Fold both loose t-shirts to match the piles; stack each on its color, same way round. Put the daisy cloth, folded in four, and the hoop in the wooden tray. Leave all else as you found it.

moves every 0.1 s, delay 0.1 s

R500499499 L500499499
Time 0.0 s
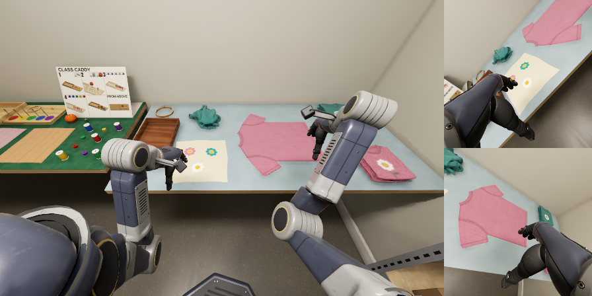C546 R584602353500600500525500597096t515488623i521606624m504606625r487607622l472604602e551609288 L466618334500600500475500403096t515512623i521394624m504394625r487393622l472396602e450635277 E515545

E490499
E465495
E431490
E401486
E385484
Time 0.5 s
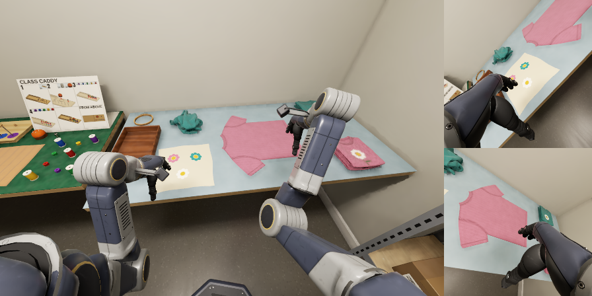C544 R561602365500600500507500600096t515488623i521606624m504606625r487607622l472604602e540610295 L449619325500600500493500400096t515512623i521394624m504394625r487393622l472396602e442635266 E505544

E388485
E409488
R501500499 E443492
hold
hold
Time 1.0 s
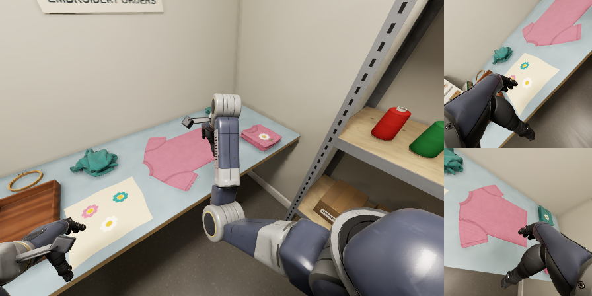C540 R490604374500600500459500591096t515488623i521606624m504606625r487607622l472604602e505611303 L410620286500600500541500409096t515512623i521394624m504394625r487393622l472396602e433637231 E476540

hold
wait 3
E497502
E481517
E453542
E425566
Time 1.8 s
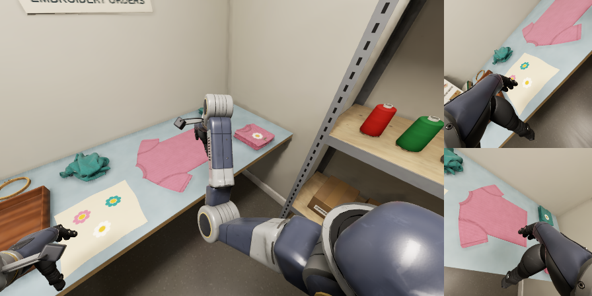C541 R485604374500600500455500589096t515488623i521606624m504606625r487607622l472604602e503611303 L408620282500600500545500411096t515512623i521394624m504394625r487393622l472396602e433637228 E474541

E412577
E422569
E449545
hold
hold
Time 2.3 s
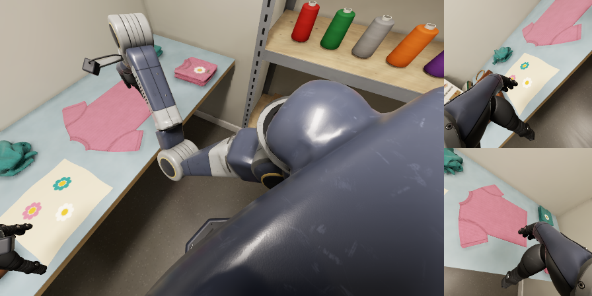C560 R433597359500600500425500566096t515488623i521606624m504606625r487607622l472604602e475604300 L395613246500600500575500434096t515512623i521394624m504394625r487393622l472396602e439630205 E452560

hold
hold
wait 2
E503500
E520498
E550496
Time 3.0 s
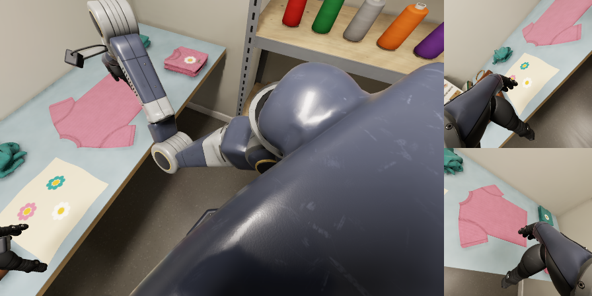C562 R430597358500600500424500565096t515488623i521606624m504606625r487607622l472604602e474604300 L395613243500600500576500435096t515512623i521394624m504394625r487393622l472396602e439630204 E450562

E584493
E612491
E628490
E628490
E612491
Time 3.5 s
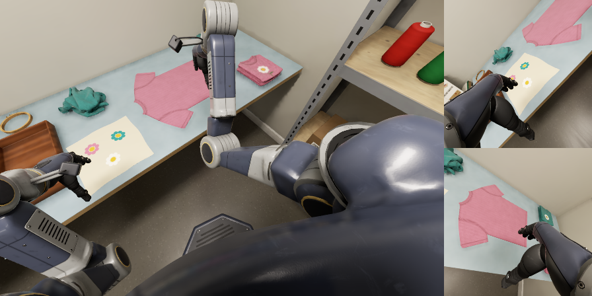C560 R499598378500600500465500594096t515488623i521606624m504606625r487607622l472604602e510605306 L414614295500600500535500406096t515512623i521394624m504394625r487393622l472396602e433630239 E479560

E582493
hold
hold
hold
hold
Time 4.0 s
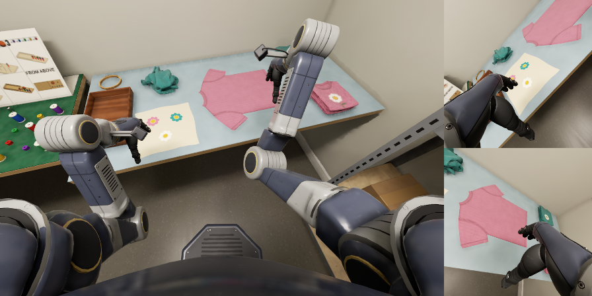C558 R550598371500600500499500600096t515488623i521606624m504606625r487607622l472604602e535605300 L441614323500600500501500400096t515512623i521394624m504394625r487393622l472396602e440631263 E500558

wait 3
B501499500
B506497502
B513492505
B521487509
B528482512
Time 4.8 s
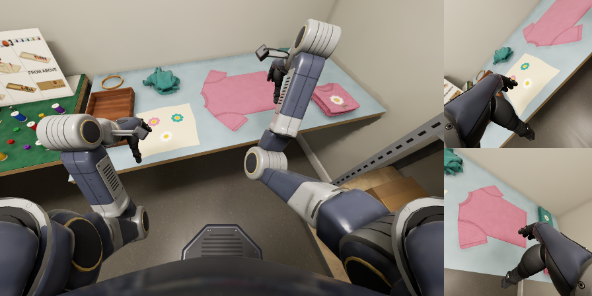C558 R551598372500600500499500600096t515488623i521606624m504606625r487607622l472604602e536605301 L441614324500600500501500400096t515512623i521394624m504394625r487393622l472396602e440631265 E500558

L503500501 B535478514
B541475516
B546472518
B550469520
B554467522
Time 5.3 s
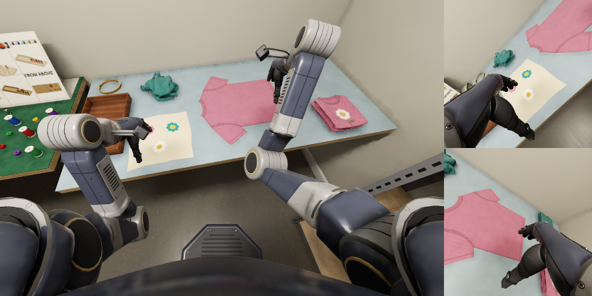C558 R550598372500600500500500600096t515488623i521606624m504606625r487607622l472604602e535605300 L441614324500600500501500400096t515512623i521394624m504394625r487393622l472396602e440631264 E500558

B557466523
B558465523
B559464523
B558465523
B557466523
